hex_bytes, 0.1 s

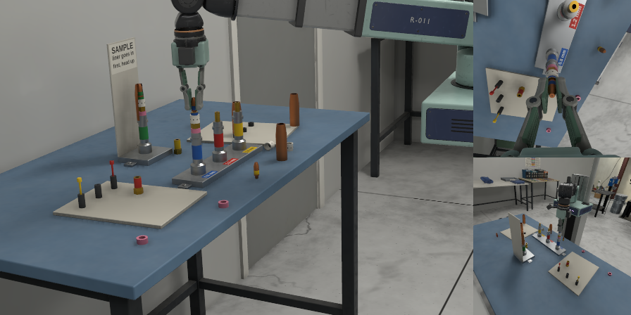R -111 371 1630, 0 100 0, 99 0 -16, 10. Camera 1388, -1 29 96, 100 5 0

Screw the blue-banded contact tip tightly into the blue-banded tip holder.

800800800801800AA5FFF
